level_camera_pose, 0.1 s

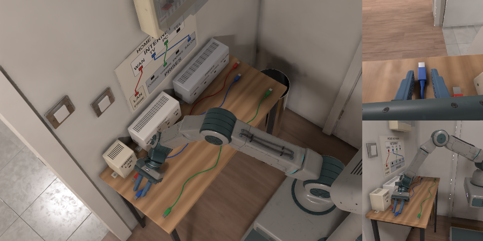R -313 1556 550, -47 64 -61, -79 0 61, 30. Base. Camera 1574, -9 87 48, 100 10 0
R422889388453564439421500561030 B500500500

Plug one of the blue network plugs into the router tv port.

R422889388453564439421500561004
